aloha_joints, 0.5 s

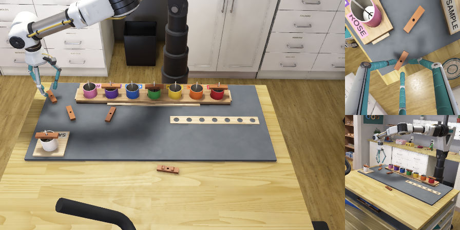R joints 75 97 129 69 -100 -69 -32, -379 -650 926, 1 0 -100, -66 -75 -1, 41, tips 0 -27 200, 23 13 200, -23 13 200. Torso joints 458. Base. Camera 334 -1473 1818, -15 67 -72, 97 26 3
[1.302, 1.687, 2.259, 1.210, -1.752, -1.197, -0.560, 0.23, 0.000, -0.027, 0.200, 0.023, 0.013, 0.200, -0.023, 0.013, 0.200, 0.458, 0.000, 0.000, 0.000]

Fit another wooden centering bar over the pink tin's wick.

[1.376, 1.712, 2.279, 1.192, -1.796, -1.106, -0.559, 0.23, 0.000, -0.027, 0.200, 0.022, 0.014, 0.200, -0.023, 0.014, 0.200, 0.458, 0.000, 0.000, 0.000]
